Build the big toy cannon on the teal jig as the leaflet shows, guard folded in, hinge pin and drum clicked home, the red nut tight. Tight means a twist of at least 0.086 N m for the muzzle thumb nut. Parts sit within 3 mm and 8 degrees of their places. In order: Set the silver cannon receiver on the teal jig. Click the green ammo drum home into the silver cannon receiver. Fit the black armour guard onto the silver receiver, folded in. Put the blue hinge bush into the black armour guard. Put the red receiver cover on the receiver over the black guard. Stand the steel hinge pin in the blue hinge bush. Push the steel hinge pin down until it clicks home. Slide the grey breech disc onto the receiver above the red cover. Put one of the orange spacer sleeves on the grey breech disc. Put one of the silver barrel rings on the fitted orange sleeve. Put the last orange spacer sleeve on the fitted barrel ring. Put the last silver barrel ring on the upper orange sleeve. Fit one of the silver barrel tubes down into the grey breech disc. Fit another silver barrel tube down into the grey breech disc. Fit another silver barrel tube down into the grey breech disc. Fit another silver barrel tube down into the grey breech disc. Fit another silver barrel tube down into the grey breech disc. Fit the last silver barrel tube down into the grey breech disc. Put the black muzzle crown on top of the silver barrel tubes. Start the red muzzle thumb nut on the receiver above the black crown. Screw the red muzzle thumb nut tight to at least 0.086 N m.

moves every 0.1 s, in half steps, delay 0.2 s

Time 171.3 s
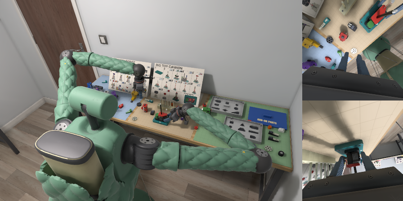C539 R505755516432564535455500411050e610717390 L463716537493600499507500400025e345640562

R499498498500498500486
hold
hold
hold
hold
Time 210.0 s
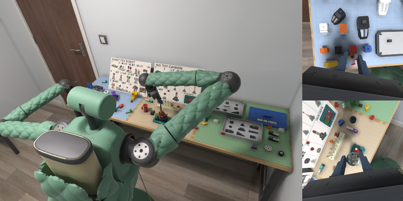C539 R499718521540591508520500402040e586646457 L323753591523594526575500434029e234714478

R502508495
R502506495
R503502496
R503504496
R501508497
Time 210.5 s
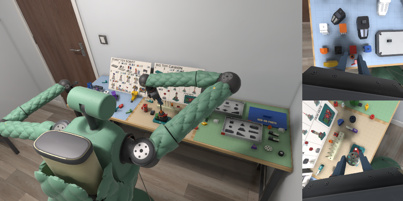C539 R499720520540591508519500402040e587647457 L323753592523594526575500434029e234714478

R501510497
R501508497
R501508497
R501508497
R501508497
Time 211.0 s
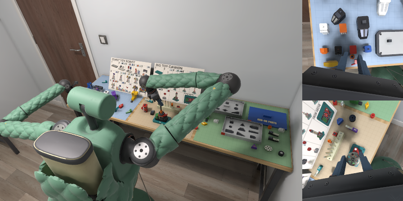C539 R499722520540591508519500402040e587649457 L323753592523594526575500434029e234714478

R501508497
R501506497
hold
hold
R501512497
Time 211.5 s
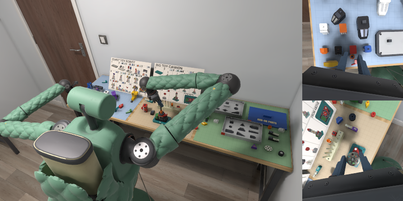C539 R499725520540591508519500402040e587650458 L323753592523594526575500434029e234714478

R501526497e497514515
R502536499e496516518
R502538499e497518517
R501532497
R501524497
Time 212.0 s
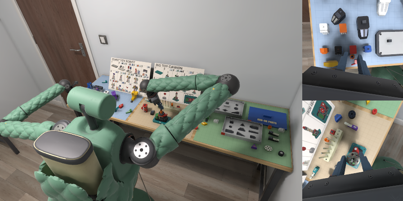C539 R499731521540591508519500402040e587652460 L323753592523594526575500434029e234714478

R501518497
R501512497
R501508497
R501508497500502500500
hold
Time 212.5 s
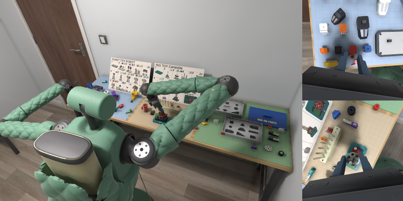C539 R499737521540591508519500402040e587656462 L323753591523594526575500434029e234714478

R501500497500500500511
hold
hold
hold
R502496499
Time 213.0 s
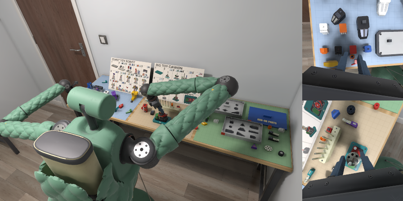C539 R499738520540591508519500402051e587656462 L323753591523594526575500434029e234714478

R501478497
R504458495
R520442487501504502500
R543440478500510504500e525482443
R568460465498518505500e541500423
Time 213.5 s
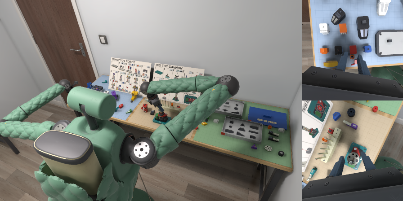C539 R500733520540591508519500402051e587655461 L323753592523594526575500434029e234714478

R589482454498524505500e553520406
R599498452499524507500e557534392
R599502452499524507500
R598506450499526507500
R596506451501526506500
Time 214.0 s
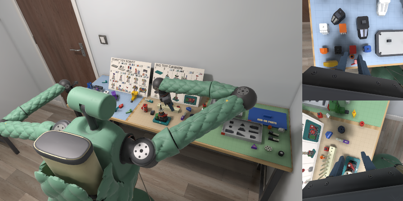C539 R521726509535594500500500400051e599656436 L323753591523594526575500434029e234714478

R598506450501524506500e532546387
R596506451501524506500e524542389
R596506451501526506500
R595504454501524506500
R600506454501524506500
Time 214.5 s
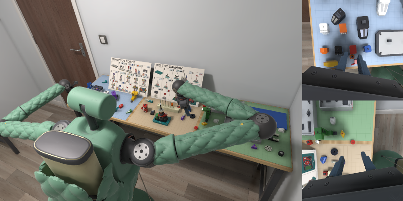C539 R547728495528596494477500403051e609670402 L323753591523594526575500434029e234714478

R597506453503524505500
R597506453503526505500
R599504452503526505500
R595504454503524505500
R595506454505524504500
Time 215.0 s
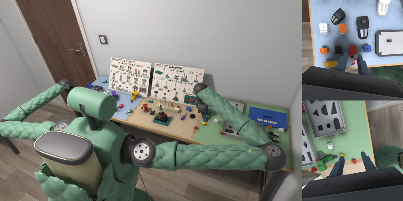C539 R573730482519598490454500411051e609686373 L323753591523594526575500434029e234714478

R597506453505524504500
R597506453503524505503
R598504454505526504500
R594504456505526504500e483534453
R597506453505526504500e483536457
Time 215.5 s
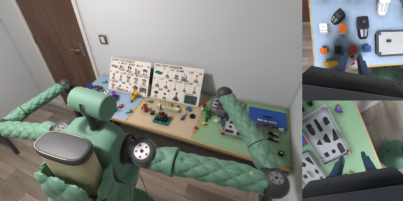C539 R599732469511599490435500424053e604698352 L323753591523594526575500434029e234713478

R596504455505524504500e485530463
R596504455506524504500e485522467
R596506455506524504500e488520477
R596504455506524504500
R596504455505524502500
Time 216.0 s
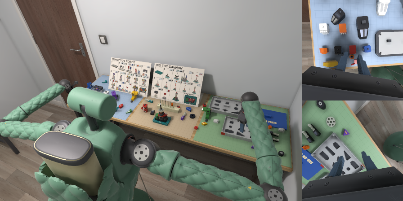C539 R625734456504600493419500442054e599707340 L323753591523594526575500434029e234714478

R596504455505526502500
R595506458505524502500e495506491
R582526463505520502500e497510495
R570548469504518500500e496508493
R540570482e495506491
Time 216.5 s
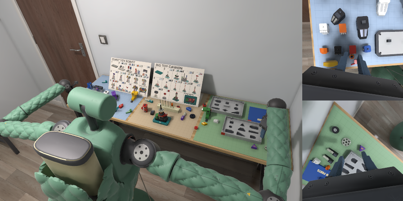C539 R651737443500600498408499461054e596710335 L323753591523594526575500434029e234713478

R511576495502504499500e495508494
R497568499
R496546502
R497524499
R497502499
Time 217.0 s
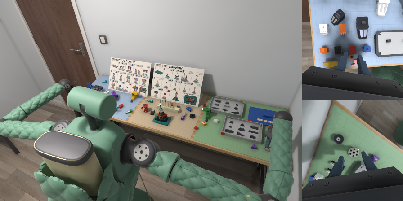C539 R658756440499600500405499468054e594713332 L324753591523594526575500434029e234713478

hold
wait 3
R497496499
R496494500
hold
hold
